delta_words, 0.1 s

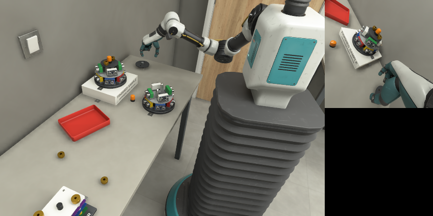R -29 583 1187, -1 99 16, -100 0 -7, 37, tips 15 11 124, 15 82 125, 6 44 74, -10 40 66, -21 39 60. Base. Camera 737, 5 63 78, 100 -7 0

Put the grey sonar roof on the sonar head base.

R left 15 down 11 away 44 tipnear 3 cw 17 open 1t499500500i500500500m500500500r500500500l500501499 B500500500
